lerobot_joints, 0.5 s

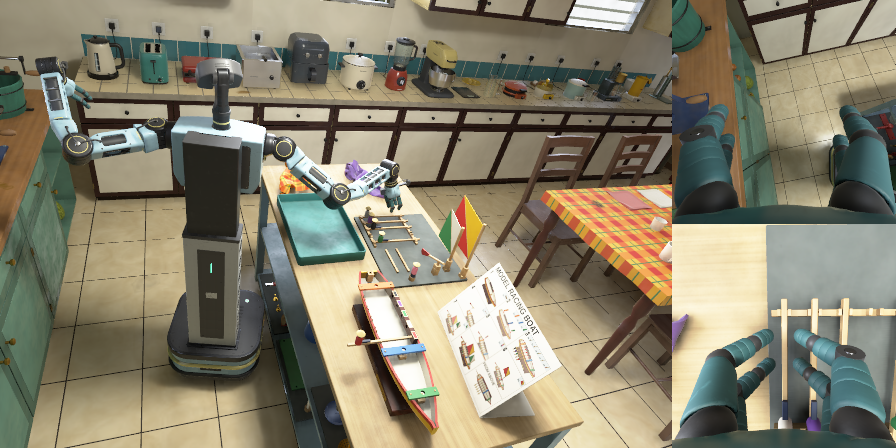R joints -32 50 62 79 -137 85 -61, 212 -764 82, 9 -33 -94, -97 -25 0, 20, tips 19 -18 131, 19 18 131, -19 18 131, -19 -18 131. L joints 100 132 -57 104 -75 93 -111, 231 613 396, 62 10 -78, 7 -99 -7, 112, tips 19 66 131, 19 -66 131, -19 -66 131, -19 66 131. Torso joints 703. Base. Camera -1474 -262 1211, 79 -12 -60, -3 -99 16
{"right_j1.pos": -32.0, "right_j2.pos": 50.1, "right_j3.pos": 61.7, "right_j4.pos": 79.4, "right_j5.pos": -137.2, "right_j6.pos": 85.3, "right_j7.pos": -60.5, "right_grip.pos": 18, "right_thumb_x.pos": 18.5, "right_thumb_y.pos": -18.2, "right_thumb_z.pos": 131.2, "right_index_x.pos": 18.6, "right_index_y.pos": 18.2, "right_index_z.pos": 130.8, "right_middle_x.pos": -18.6, "right_middle_y.pos": 18.1, "right_middle_z.pos": 131.5, "right_ring_x.pos": -18.6, "right_ring_y.pos": -17.8, "right_ring_z.pos": 131.3, "left_j1.pos": 99.5, "left_j2.pos": 131.8, "left_j3.pos": -57.1, "left_j4.pos": 104.1, "left_j5.pos": -74.7, "left_j6.pos": 92.9, "left_j7.pos": -110.9, "left_grip.pos": 100, "left_thumb_x.pos": 18.6, "left_thumb_y.pos": 66.1, "left_thumb_z.pos": 131.0, "left_index_x.pos": 18.6, "left_index_y.pos": -66.1, "left_index_z.pos": 131.0, "left_middle_x.pos": -18.6, "left_middle_y.pos": -66.1, "left_middle_z.pos": 131.0, "left_ring_x.pos": -18.6, "left_ring_y.pos": 66.2, "left_ring_z.pos": 131.0, "t1.pos": 702.7, "forward.pos": 0.0, "left.pos": 0.0, "turn_left.pos": 0.0}

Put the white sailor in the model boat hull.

{"right_j1.pos": -24.5, "right_j2.pos": 61.3, "right_j3.pos": 52.9, "right_j4.pos": 58.1, "right_j5.pos": -127.8, "right_j6.pos": 90.1, "right_j7.pos": -67.0, "right_grip.pos": 18, "right_thumb_x.pos": 18.5, "right_thumb_y.pos": -19.0, "right_thumb_z.pos": 131.2, "right_index_x.pos": 18.6, "right_index_y.pos": 18.3, "right_index_z.pos": 130.8, "right_middle_x.pos": -18.6, "right_middle_y.pos": 18.5, "right_middle_z.pos": 131.4, "right_ring_x.pos": -18.6, "right_ring_y.pos": -18.7, "right_ring_z.pos": 131.3, "left_j1.pos": 99.5, "left_j2.pos": 131.8, "left_j3.pos": -57.1, "left_j4.pos": 104.2, "left_j5.pos": -74.7, "left_j6.pos": 92.9, "left_j7.pos": -110.8, "left_grip.pos": 100, "left_thumb_x.pos": 18.6, "left_thumb_y.pos": 66.1, "left_thumb_z.pos": 131.0, "left_index_x.pos": 18.6, "left_index_y.pos": -66.1, "left_index_z.pos": 131.0, "left_middle_x.pos": -18.6, "left_middle_y.pos": -66.1, "left_middle_z.pos": 131.0, "left_ring_x.pos": -18.6, "left_ring_y.pos": 66.2, "left_ring_z.pos": 131.0, "t1.pos": 702.8, "forward.pos": 0.0, "left.pos": 0.0, "turn_left.pos": 0.0}
